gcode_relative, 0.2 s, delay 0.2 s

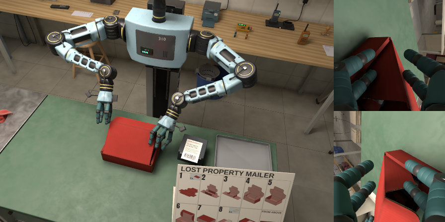R 489 -142 984, 72 10 -69, -66 -20 -72, 44, tips 18 -30 131, 19 30 131, -19 31 131, -19 -30 131. L 528 121 946, 76 -26 -59, 48 -39 79, 40, tips 19 28 131, 19 -28 131, -19 -28 131, -19 29 132. Base. Camera 1163 267 1882, -66 -12 -74, -23 97 5

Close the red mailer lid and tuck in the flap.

T1 G91 G1 X-7.6 Y18.4 Z7.0 A0.9 B5.4 C-3.9 S48.9
